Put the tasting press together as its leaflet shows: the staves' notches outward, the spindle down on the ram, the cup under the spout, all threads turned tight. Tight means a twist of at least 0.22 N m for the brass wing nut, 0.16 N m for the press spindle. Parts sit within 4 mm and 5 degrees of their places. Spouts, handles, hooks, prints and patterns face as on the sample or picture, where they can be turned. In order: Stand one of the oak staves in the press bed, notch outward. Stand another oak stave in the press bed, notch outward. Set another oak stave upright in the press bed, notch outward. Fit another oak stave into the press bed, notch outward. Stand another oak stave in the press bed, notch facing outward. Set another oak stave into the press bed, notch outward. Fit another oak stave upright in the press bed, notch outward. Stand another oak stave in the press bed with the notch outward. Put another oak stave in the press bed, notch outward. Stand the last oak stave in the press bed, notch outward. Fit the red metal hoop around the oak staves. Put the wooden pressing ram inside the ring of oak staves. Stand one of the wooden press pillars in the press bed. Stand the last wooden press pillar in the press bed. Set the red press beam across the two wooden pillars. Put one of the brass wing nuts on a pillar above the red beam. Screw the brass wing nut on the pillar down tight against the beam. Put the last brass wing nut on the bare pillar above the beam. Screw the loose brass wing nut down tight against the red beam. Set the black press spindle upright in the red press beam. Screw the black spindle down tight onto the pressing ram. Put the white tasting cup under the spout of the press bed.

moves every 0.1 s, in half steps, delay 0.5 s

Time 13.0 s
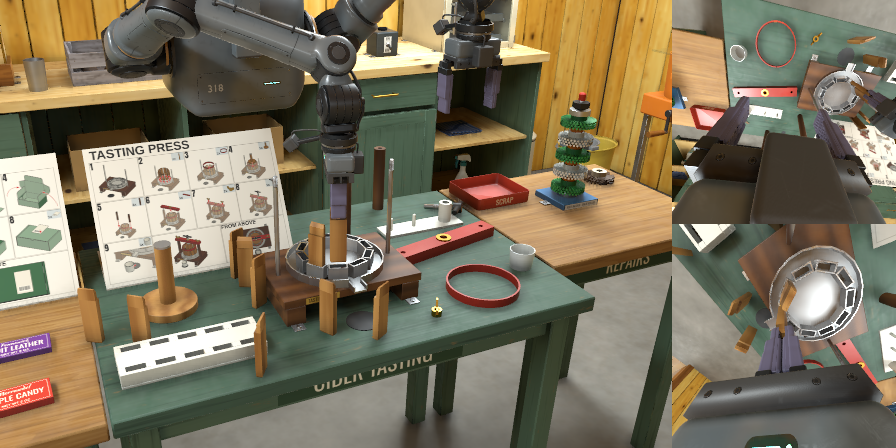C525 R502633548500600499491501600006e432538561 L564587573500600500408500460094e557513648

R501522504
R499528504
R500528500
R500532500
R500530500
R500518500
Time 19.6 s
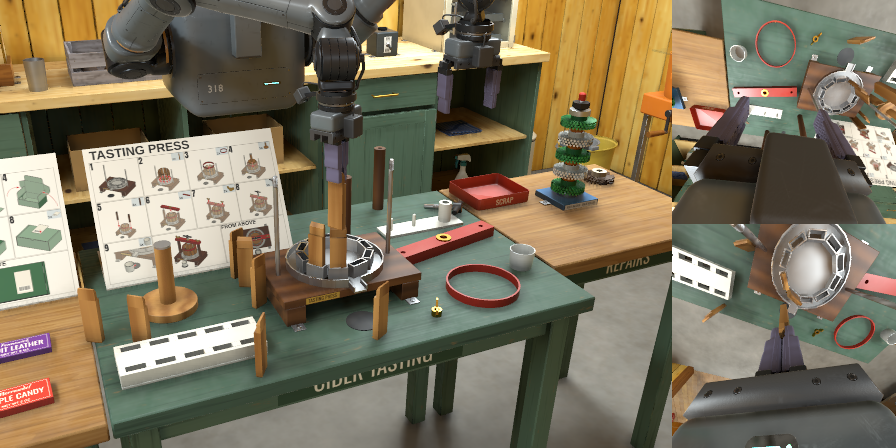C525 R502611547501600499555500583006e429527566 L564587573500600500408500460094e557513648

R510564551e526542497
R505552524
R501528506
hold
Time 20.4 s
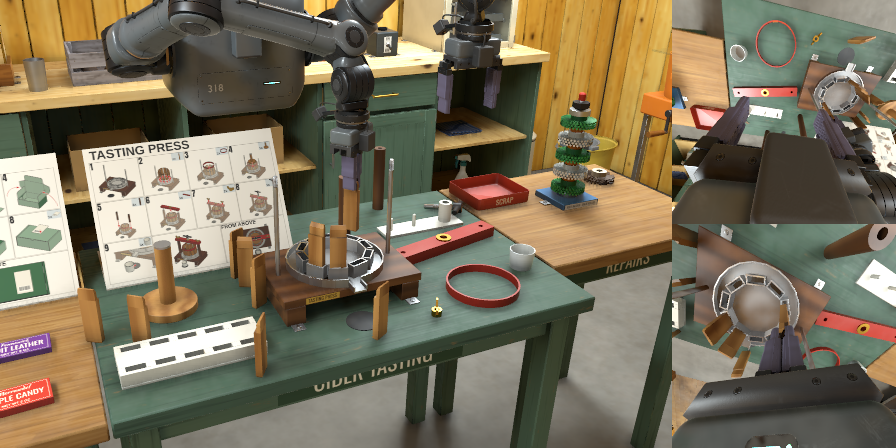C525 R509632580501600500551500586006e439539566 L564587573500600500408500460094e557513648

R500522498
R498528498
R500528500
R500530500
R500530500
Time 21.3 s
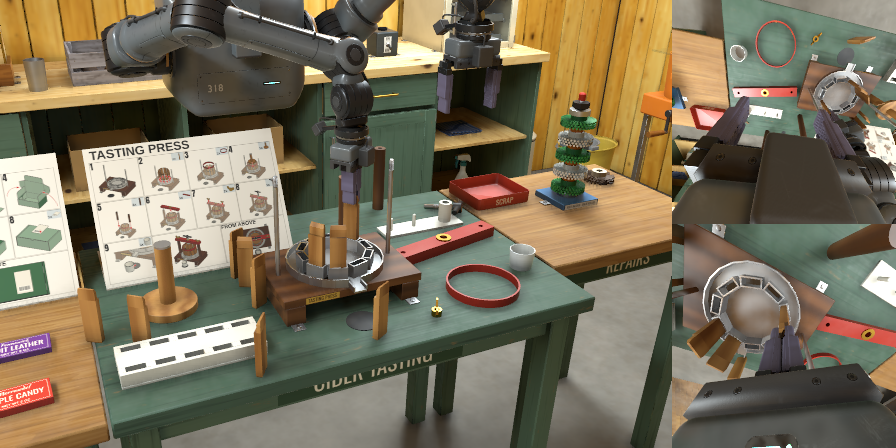C525 R509640580501600500550499586006e440543565 L564587573500600500408500460094e557513648

hold
hold
hold
hold
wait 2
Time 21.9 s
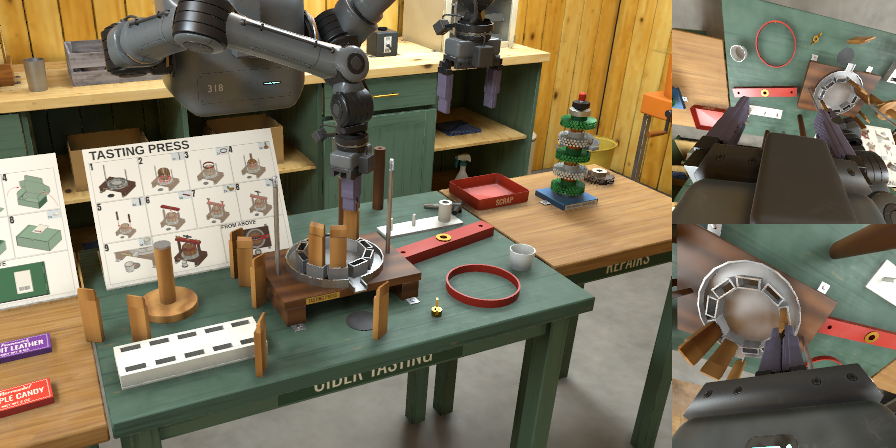C525 R509643580501600500550499586006e441546564 L564587573500600500408500460094e557513648

hold
R500476500
R496452499500496500509
R475450497498474500500e473454497
R453460498498448500500e457450490
R430474496500430500500e441454480
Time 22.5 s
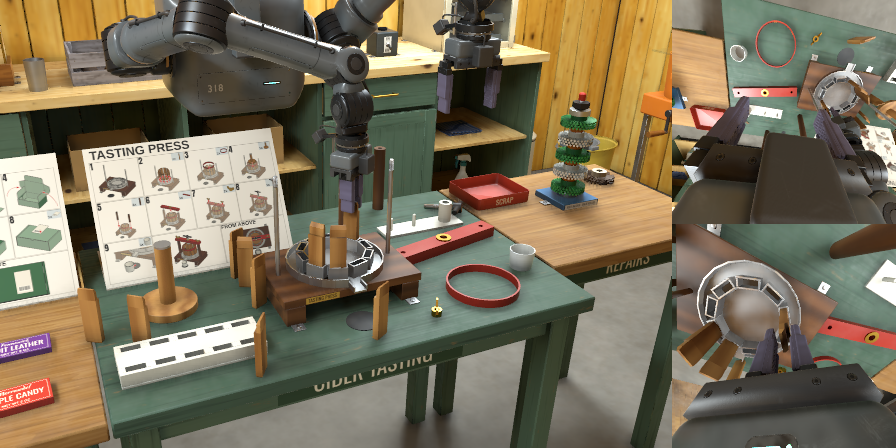C525 R509643580501600500550499586021e441546564 L564587573500600500408500460094e557513648

R413486493500418502500e430458476
R407496493500414502500e428462478
R407502495500414502500e427468480
R407504495500414500500e427472484
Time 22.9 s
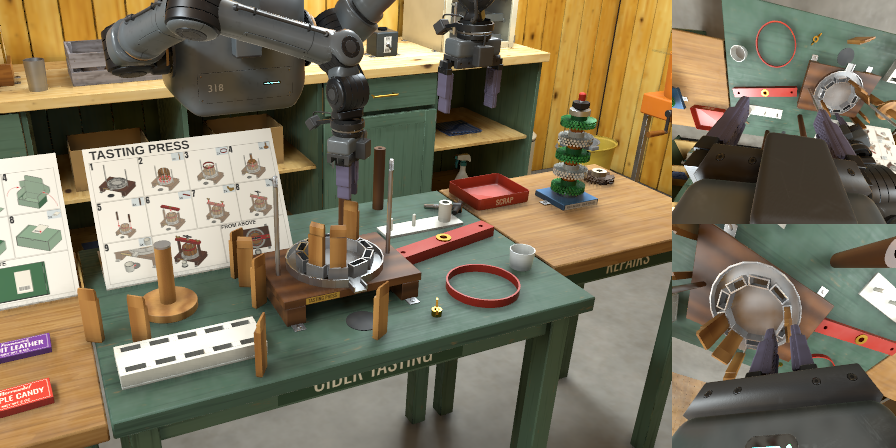C525 R505634580501600500538500592023e438540564 L564587573500600500408500460094e557513648

R407508495498416500500e430476486
R407514495498414502500e434480489
R409522494500414502500e437488491
R415530493500416502500e445496489
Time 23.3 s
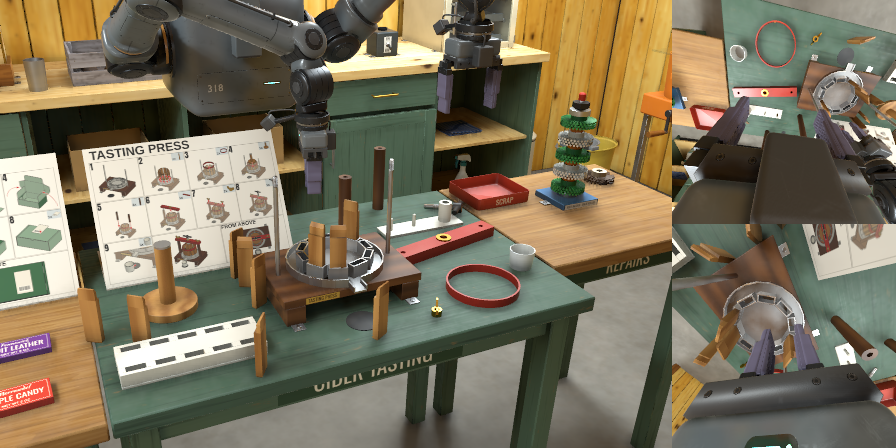C525 R484632578501600500469500595030e419529559 L564587573500600500408500460094e557513648

R423538495498420502500e457504488
R449542498500434500500e477512488
R471538498500452500500
R487522498500474500500
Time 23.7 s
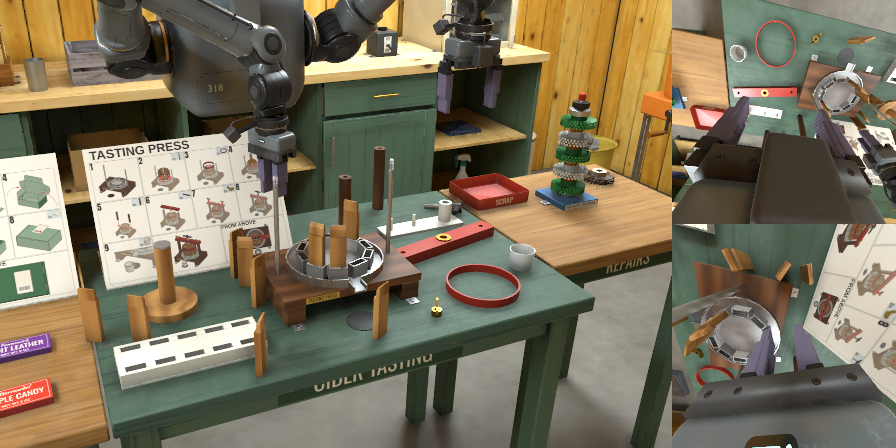C525 R463635577501600500418501557030e404525556 L564587573500600500408500460094e557513648

R496508501500490500500
hold
hold
hold
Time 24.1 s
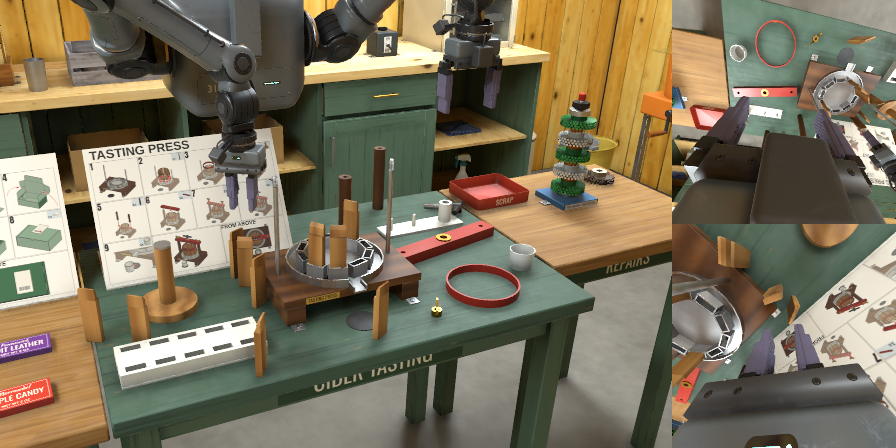C525 R452643577501600500401501514030e398526554 L564587573500600500408500460094e557513648

R498504498500520502500
R494508499500542502500
R491510498500560500500
R489510498498570500500e492512491
R490514500500560500500e499512494
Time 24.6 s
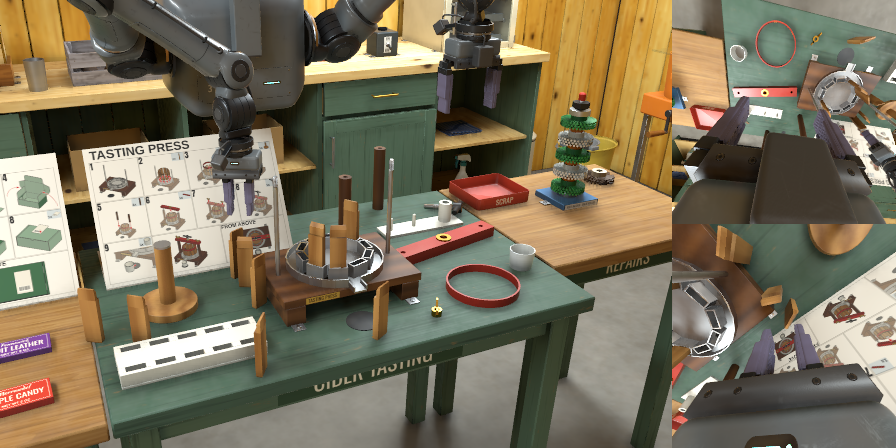C525 R451645577501600500400501506030e398527553 L564587573500600500408500460094e557513648

R492518500500544500500
R496534499500524500500
R498548500500508500500
R502544500
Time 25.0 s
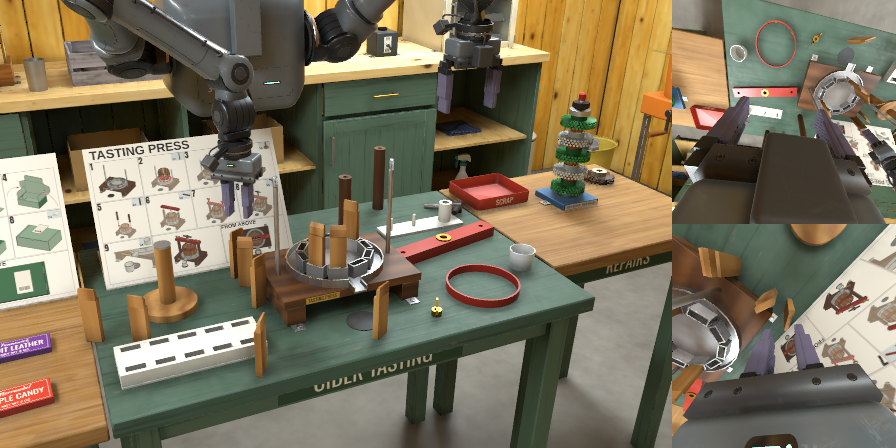C525 R450646576500600500406500534030e397530551 L564587573500600500408500460094e557513648

R502532500500500500470e508532488
R500518500e502524491
hold
hold
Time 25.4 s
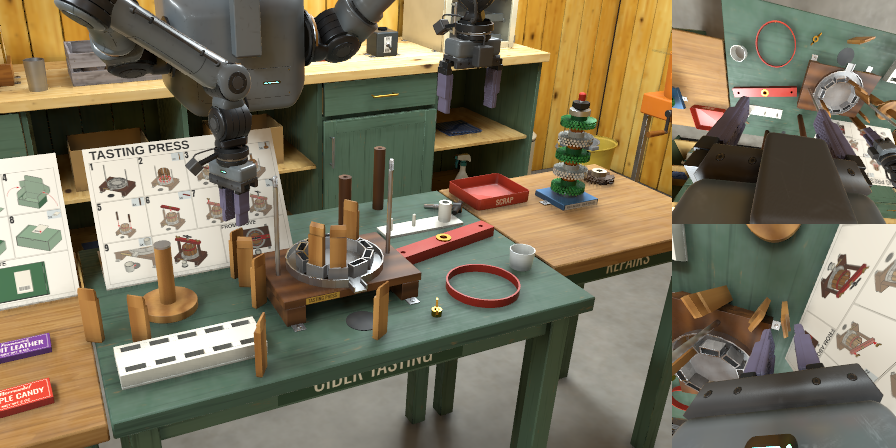C525 R448651576500600500423500563030e398534549 L564587573500600500408500460094e557513648

hold
hold
hold
hold
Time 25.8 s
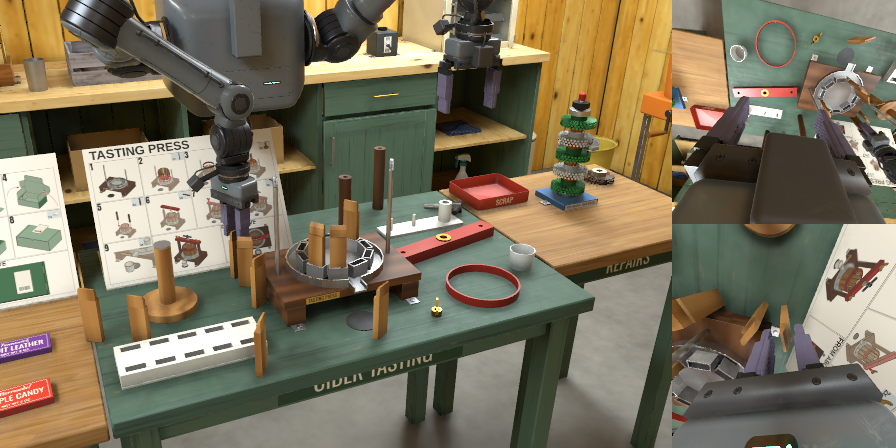C525 R448658576499600500423500564030e400541547 L564587573500600500408500460094e557513648

R500470500
R500436500
R502406498500496500500
R510388498500490500500e463422538
